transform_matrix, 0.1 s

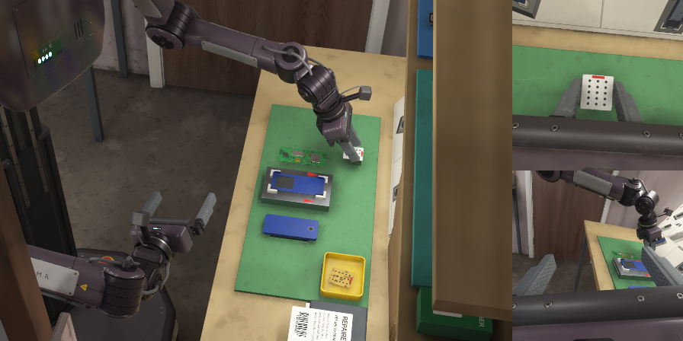R 382 26 175, -28 96 -7, 90 29 32, 110. L 528 463 44, 45 22 -87, 45 -89 0, 40. Base. Camera 1054 -736 1369, -37 56 -74, 82 58 3
right matrix: -0.323 0.903 -0.282 0.382 -0.025 0.290 0.957 0.026 0.946 0.317 -0.071 0.175; gripper: 0.110
left matrix: 0.774 0.450 0.445 0.528 0.392 -0.893 0.222 0.463 0.498 0.002 -0.867 0.044; gripper: 0.040
base: 0.000 0.000 0.000

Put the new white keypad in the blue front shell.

right matrix: -0.324 0.903 -0.282 0.382 -0.027 0.289 0.957 0.026 0.946 0.317 -0.069 0.176
left matrix: 0.775 0.449 0.444 0.520 0.391 -0.893 0.222 0.443 0.497 0.002 -0.868 0.063; gripper: 0.036
